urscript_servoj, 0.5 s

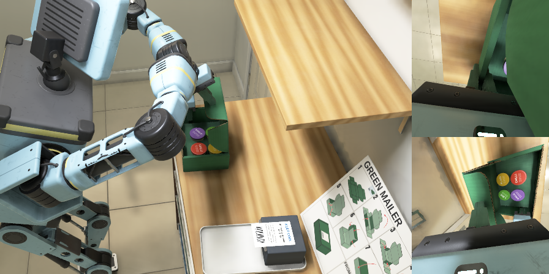R joints 141 8 -97 92 -96 85 -1, 538 19 249, 53 -5 -85, -84 8 -53, 0. L joints 127 38 -112 108 -88 72 -116, 489 174 39, 7 0 -100, -6 -100 0, 9. Torso joints 428. Base. Camera 325 -985 1188, 13 67 -73, 98 -18 1
servoj([2.4638, 0.1446, -1.6907, 1.6097, -1.6713, 1.4922, -0.0151]) # right
rq_move(255) # right
servoj([2.2171, 0.6611, -1.9630, 1.8779, -1.5402, 1.2512, -2.0178]) # left
rq_move(234) # left
set_torso([0.428])
set_base([0.000, 0.000, 0.0000])

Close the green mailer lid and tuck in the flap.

servoj([2.4810, 0.1285, -1.6596, 1.4850, -1.5994, 1.5209, -0.1299]) # right
servoj([2.2562, 0.6763, -1.9365, 1.9032, -1.5044, 1.2929, -2.0148]) # left
rq_move(195) # left
